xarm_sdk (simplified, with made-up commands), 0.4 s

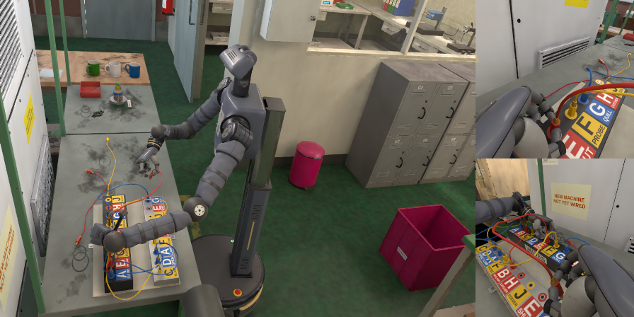R 407 168 156, -31 57 -76, 79 60 13, 2, tips 18 34 106, 18 57 108, 7 45 62, -10 43 56, -22 42 50. L 545 413 64, -22 -65 -72, -94 35 -4, 2, tips 18 -34 107, 19 -57 109, 6 -46 62, -10 -44 56, -22 -42 51. Base. Camera 300 1572 1237, -15 -82 -55, -99 9 14
right.set_servo_cartesian([406.9, 168.1, 155.6, 170.6, -39.5, 133.0])
right.set_gripper_position(16)
right.move_thumb(18.4, 34.2, 106.1)
right.move_index(18.5, 56.7, 107.7)
right.move_middle(6.8, 45.3, 62.5)
right.move_ring(-10.0, 43.1, 55.7)
right.move_little(-22.2, 42.2, 50.4)
left.set_servo_cartesian([544.9, 412.9, 64.0, -177.0, -43.5, -112.6])
left.set_gripper_position(21)
left.move_thumb(18.3, -33.9, 106.9)
left.move_index(18.6, -57.0, 108.9)
left.move_middle(6.2, -45.6, 62.2)
left.move_ring(-9.9, -43.5, 55.9)
left.move_little(-21.9, -42.1, 50.8)
base.move(0.0, 0.0, 0.0)

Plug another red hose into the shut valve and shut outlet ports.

right.set_servo_cartesian([407.2, 168.1, 155.5, 170.6, -39.5, 133.0])
right.set_gripper_position(0)
right.move_thumb(17.4, 44.2, 101.0)
right.move_index(20.5, 45.6, 100.6)
right.move_middle(6.8, 45.4, 62.9)
right.move_ring(-10.1, 43.1, 55.7)
right.move_little(-21.6, 42.3, 50.9)
left.set_servo_cartesian([544.1, 412.4, 62.0, -177.2, -43.8, -112.5])
left.set_gripper_position(0)
left.move_thumb(20.7, -58.3, 90.2)
left.move_index(24.0, -33.7, 90.3)
left.move_middle(6.2, -45.3, 61.5)
left.move_ring(-10.2, -43.9, 55.1)
left.move_little(-21.7, -42.5, 50.3)
